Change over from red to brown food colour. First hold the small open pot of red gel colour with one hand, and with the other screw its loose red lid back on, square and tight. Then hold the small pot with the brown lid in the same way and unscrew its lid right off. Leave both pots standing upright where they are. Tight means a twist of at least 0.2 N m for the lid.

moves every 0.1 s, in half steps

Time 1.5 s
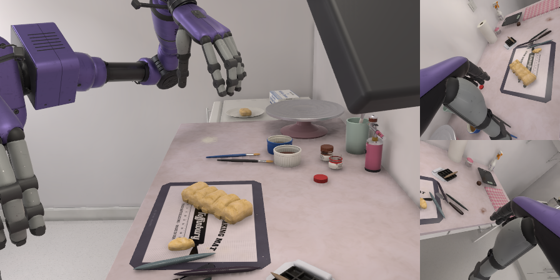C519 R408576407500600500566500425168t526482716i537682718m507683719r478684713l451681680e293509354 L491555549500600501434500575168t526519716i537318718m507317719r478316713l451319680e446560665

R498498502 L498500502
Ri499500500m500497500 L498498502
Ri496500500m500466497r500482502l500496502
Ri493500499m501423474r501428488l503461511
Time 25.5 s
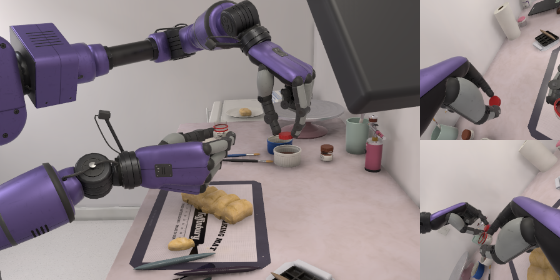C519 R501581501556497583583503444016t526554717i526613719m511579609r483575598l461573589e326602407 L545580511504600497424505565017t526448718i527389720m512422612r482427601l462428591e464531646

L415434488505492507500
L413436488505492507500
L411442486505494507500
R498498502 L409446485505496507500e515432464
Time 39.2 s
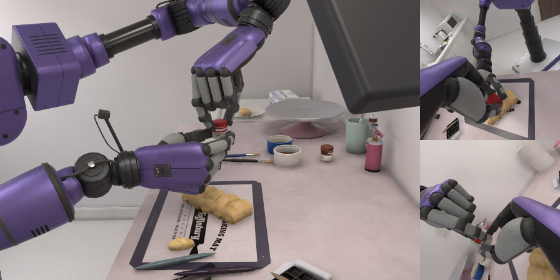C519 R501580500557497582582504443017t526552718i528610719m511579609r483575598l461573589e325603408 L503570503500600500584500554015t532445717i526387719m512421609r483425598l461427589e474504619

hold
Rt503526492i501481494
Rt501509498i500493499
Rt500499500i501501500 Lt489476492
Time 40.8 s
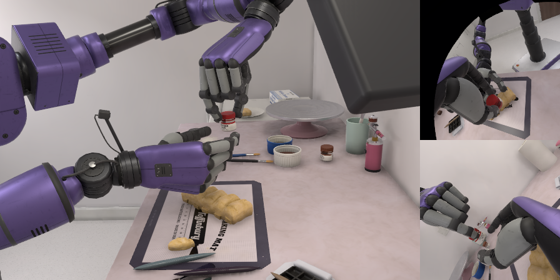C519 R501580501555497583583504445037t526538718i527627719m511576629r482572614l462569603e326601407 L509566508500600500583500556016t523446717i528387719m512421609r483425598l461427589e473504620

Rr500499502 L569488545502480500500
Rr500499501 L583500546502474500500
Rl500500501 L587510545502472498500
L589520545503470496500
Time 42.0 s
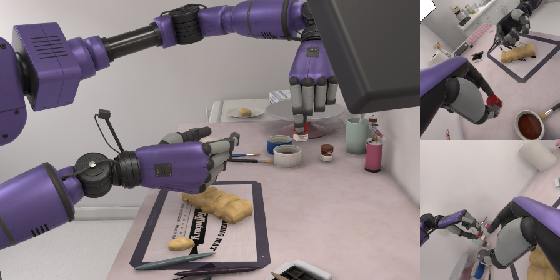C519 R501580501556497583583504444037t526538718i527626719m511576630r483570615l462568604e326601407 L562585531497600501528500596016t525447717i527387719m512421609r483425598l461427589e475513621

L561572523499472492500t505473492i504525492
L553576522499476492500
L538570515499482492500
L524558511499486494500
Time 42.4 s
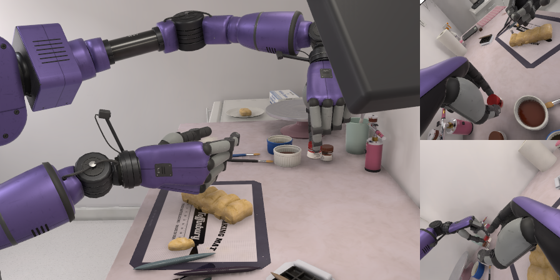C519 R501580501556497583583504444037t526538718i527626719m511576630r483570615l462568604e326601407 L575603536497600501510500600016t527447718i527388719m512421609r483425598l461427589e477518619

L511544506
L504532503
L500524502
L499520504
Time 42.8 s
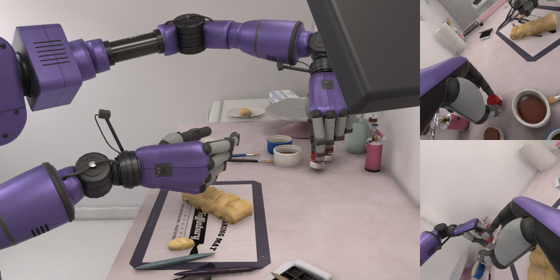C519 R501580501556497583583504445037t526538718i527626719m511576630r483570615l462568604e326601407 L577611536499600501508500600016t527447718i527388719m512421609r483425598l461427589e478521619

L497514504
L495508503t501473492
L496502501
hold
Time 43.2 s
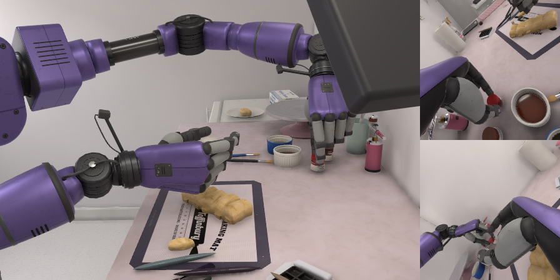C519 R501580501555497583583504445037t526538718i527626719m511576630r483570615l462568604e326601407 L577612536500600500508500600016t527447718i527388719m512421609r483425598l461427589e477522619

hold
hold
Lt501479494i503519495
Lt500493499i501506499
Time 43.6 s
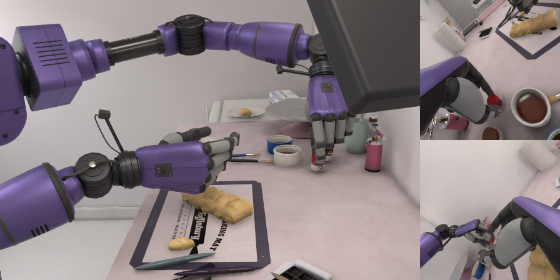C519 R501580501555497583583504445037t526538718i527626719m511576630r483570615l462568604e326601407 L577612536500600500508500600016t527447718i527388719m512421609r483425598l461427589e477522619

Lt500501500i500499500l500500501
L495502505t500502500i500498500l500500501
Lt500503500i500497500l501500500
Lt500504500i500496500l501500500
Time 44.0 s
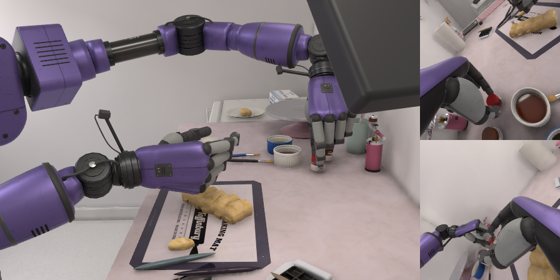C519 R501580501555497583583504445037t526538718i527626719m511576630r483570615l462568604e326601407 L577613536500600500508500600021t527450718i527384719m512421609r482425598l461427589e477522619

Lt500512500i500489500m500502509r500504505l501503506
Lt499510500i499491500m500504513r500505507l501502506
Li499496500m499503513r500503511l502503510
L497496504m499500510r500501507
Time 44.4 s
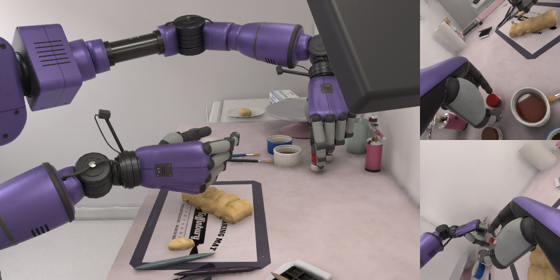C519 R501580501555497583583504445037t526538718i527626719m511576630r483570615l462568604e326601407 L577613536500600500508500600034t526461718i526375719m511425623r483429608l462431598e477522619

L497492504m499498506l500499505
L497478504500494498500m500500504r500500504l500500503
L497462506500488498500m500500503l500500503
L498454510500476500500r500500504
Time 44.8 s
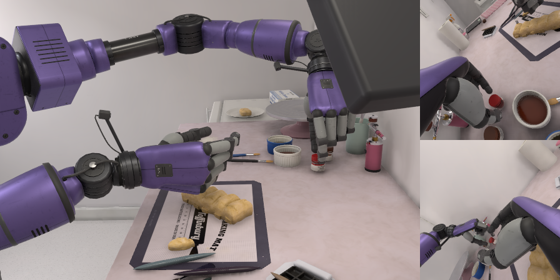C519 R501580501555497583583504445037t526538718i527626719m511576630r483570615l462568604e326601407 L577609537500600501503499600034t526461718i526375719m511425628r483429613l462431603e476521622

L500456510500462500500r500500503l501501502
L501462514500456500500m500499501
L503464517498454500500e486510532
L503466519498452500500e486514530
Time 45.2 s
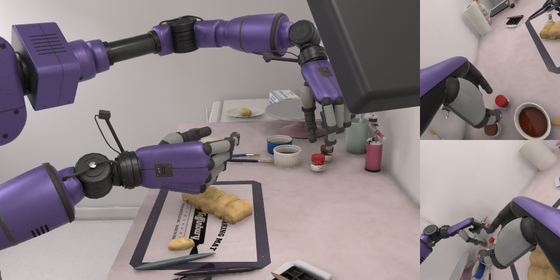C519 R501580501555497583583504445037t526538718i527626719m511576630r483570615l462568604e326601407 L579601539499600501465499594035t526461718i526375719m511424630r483430615l463432605e470522635

L504470521498450498500e487504524
L506472521498450498500e491504517
L507474526500446498500
L511480530500448500500
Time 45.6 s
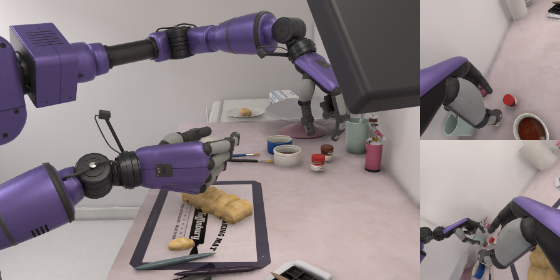C519 R501580501555497583583504445037t526538718i527626719m511576630r483570615l462568604e326601407 L582595543500600500429500571035t526461718i526375719m511424630r483430615l463432605e465530645

L512488535502450500500
L514496537502450500500
L515504537504454501500
L515516537504466501500
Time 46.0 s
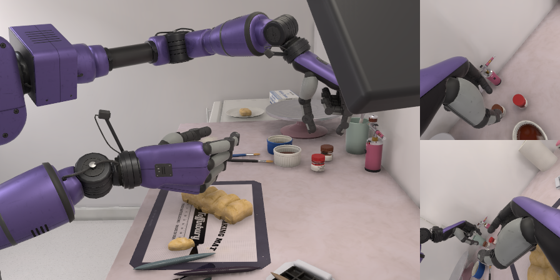C519 R501580501555497583583504445037t526538718i527626719m511576630r483570615l462568604e326601407 L587595550500600499408501538035t526461718i526375719m511424630r483430615l463432605e463535648

L514526535504482501500
L509534530504494501500
L502534521504498499500
L498522510
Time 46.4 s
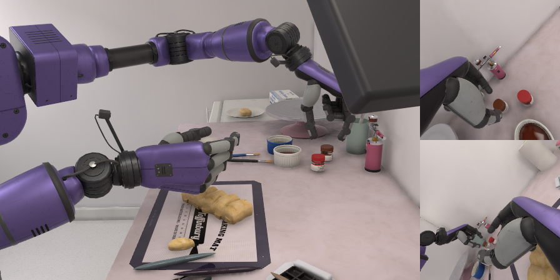C519 R501580501555497583583504445037t526538718i527626719m511576630r483570615l462568604e326601407 L589602555499600500405499532035t526461718i526375719m511424630r483430615l463432605e463536648

hold
L493496503
hold
hold
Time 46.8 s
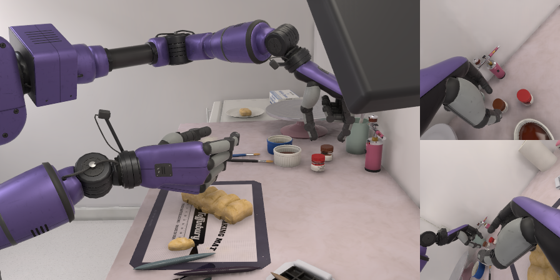C519 R501580501555497583583504445037t526538718i527626719m511576630r483570615l462568604e326601407 L589603555500600501405500533035t526461718i526375719m511424630r483430615l463432605e463537648

hold
L495514507500500502500t500497500i500504500
L492530509t500492499m500500499r500500499l500500499
L492538509t500497500i500502500m500500501r500500501l501500500
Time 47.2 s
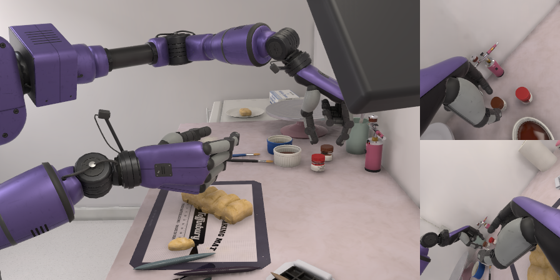C519 R501580501556497583583504445037t526538718i527626719m511576630r483570615l462568604e326601407 L589607555499600501405499533028t526456717i527378719m511424629r483430615l463432604e463537648

L493534507498500500500t500494499i500505499m500500499r500500499l501500499
L493520505t500502500i500501500m500500501r500500501l501500500
L493508503
L495502503
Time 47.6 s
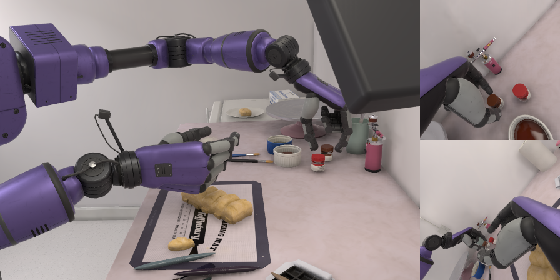C519 R501580501555497583583504445037t526538718i527626719m511576630r483570615l462568604e326601407 L589612555499600500405499533028t526456717i527379719m511424630r483430616l463432604e462539649

hold
hold
hold
Lt500492500i499507500
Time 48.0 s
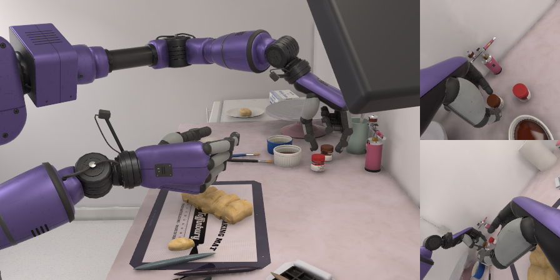C519 R501580501555497583583504445037t526538718i527626719m511576630r483570615l462568604e326601407 L589612556499600500405500533029t526457717i527379719m511424630r483430616l463432604e462539649

Lt500489500i500511500
Lt500489500i500512500
Lt500499499i500503499m500499500r500500499
Lt501491497i501511496m500499496r500499496l500499497
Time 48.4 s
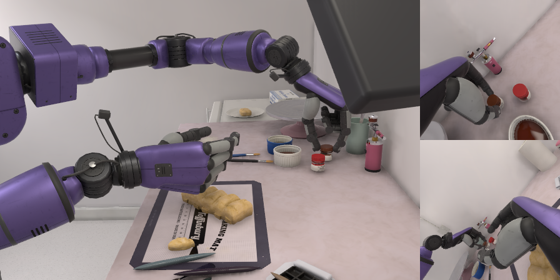C519 R501580501555497583583504445037t526538718i527626719m511576630r483570615l462568604e326601407 L589612556500600500405500533017t526449718i527387720m511424630r483430616l463432604e462539649

Lt502480494i503520493m500501494r500500495l501500495
Lt502475493i503523493m500501494r500500495l501499495
Lm500500494r500500495l501499496
Lt502475493m500500494r500499495l501499496
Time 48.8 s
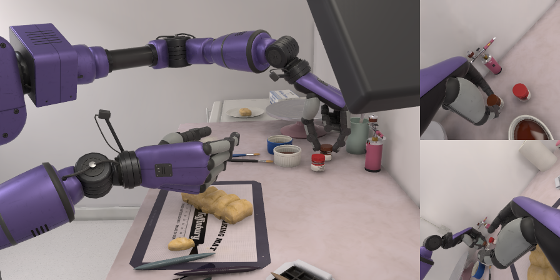C519 R501580501555497583583504445037t526538718i527626719m511576630r483570615l462568604e326601407 L589612556500600500405500533015t526448717i527389718m512424622r483430608l463430598e462539649

Lm500500495r499499495l501499496
Lm500500495r499499495l500499496
Li504523493m500500495r499499495l500499496
Lm500500495r500499495l500499496
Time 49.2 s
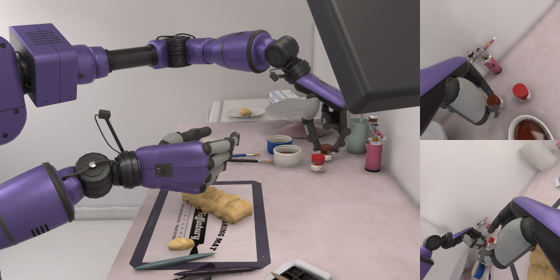C519 R501580501555497583583504445037t526538718i527626719m511576630r483570615l462568604e326601407 L589612556500600500405500533015t526447717i527389719m512424615r483429602l463429592e462539649

R498498502496500499500 L491486502m500499495r500498496l500499497
R498498502492500497500 L487468502l500499497
R498496502492500497500 L476448496500502500500m499498497r499498498l500499498
L462436485500504500500
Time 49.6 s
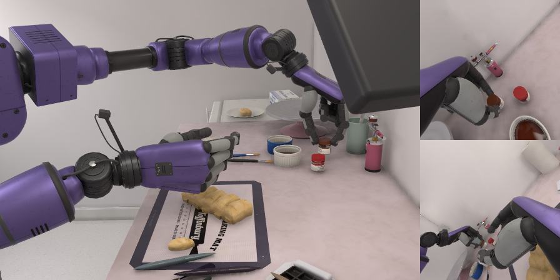C519 R501580501555500583583500445037t526538718i527626719m511576630r483570615l462568604e326600407 L586604554501600499406501533016t526447717i527389719m511422610r483427598l462427589e461542650

L445432476502506502500r499497499
L430432469503508505500
L419434465503510505500
L414438460503510505500
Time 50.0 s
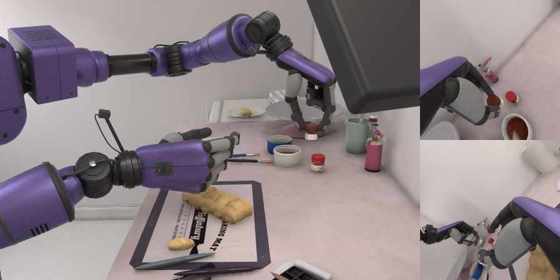C519 R501580501555500583583500445037t526538718i527626719m511576630r483570615l462568604e326600406 L572589547503600499407503536016t526447717i527389719m511421609r482425598l461427589e460548652

L412444457503512507500
L411450455502514509500
L409452455502514509500
L405456454502512509500
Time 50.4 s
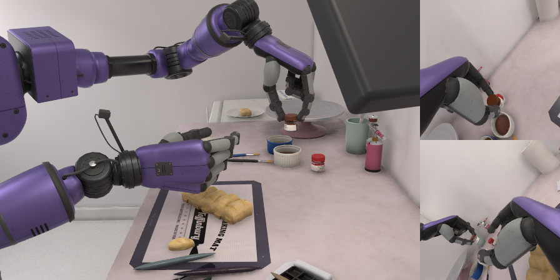C519 R501580501555500583583500445037t526538718i527626719m511576630r483570615l462568604e326600406 L554578537503600499410503543016t526447717i527389719m511421609r482425598l461427589e459550652

L405458452502512509500
L405460450503514507500
L406462448501514506500
L405466450501512506500
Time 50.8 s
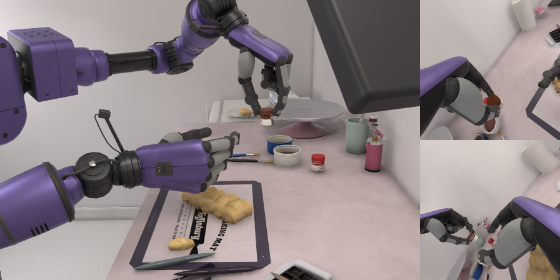C519 R501580501555500583583500445037t526538718i527626719m511576630r483570615l462568604e326600407 L534570526503600500413502549016t526447717i527389719m511421609r482425598l461427589e460545651

L404472448501510508500
L404478446501510508500
L408484446499510506500e513412476
L414492448499508504500
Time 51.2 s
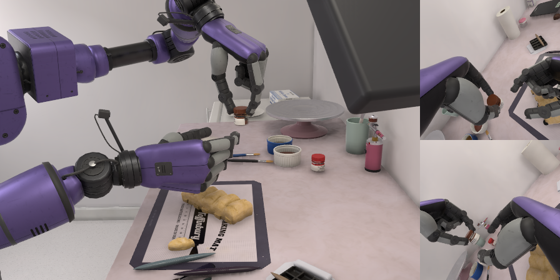C519 R501580501555500583583500445037t526538718i527626719m511576630r483570615l462568604e326600407 L515565514502600501416501554016t526447717i527389719m511421609r482425598l461427589e462533649

L424504451499506506500
L441510459
L456514472
L471516480497504504500
